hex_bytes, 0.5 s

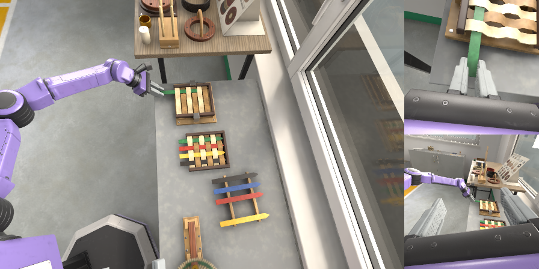R -92 415 -85, -16 7 98, 94 -30 18, 94. L -133 813 518, 67 74 6, 10 -1 -99, 17. Camera 851, 6 93 37, 100 -7 0

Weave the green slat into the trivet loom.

8008008008008008000009048038E9800800800FFF
